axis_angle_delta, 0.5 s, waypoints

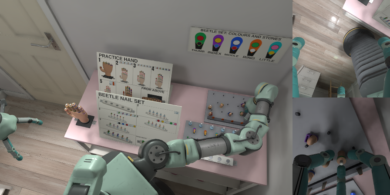R -82 -788 37, 0 0 -100, -89 46 0, 30, tips 0 -23 147, 20 11 146, -20 12 147. L 441 99 398, 0 0 -100, 0 -100 0, 142, tips 0 82 147, 71 -41 147, -71 -41 147. Base. Camera -131 -108 1149, 41 -28 -87, -68 -73 -8

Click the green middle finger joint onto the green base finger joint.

right position: 0.0 0.0 0.0; rotation: -0.25 -0.01 0.97 0.3; gripper: 1.6; thumb: 0.0 0.9 0.0; index: -0.5 -0.3 0.0; middle: 0.7 -0.4 0.0
left position: 0.0 0.1 0.0
base: 0.0 0.0 0.0
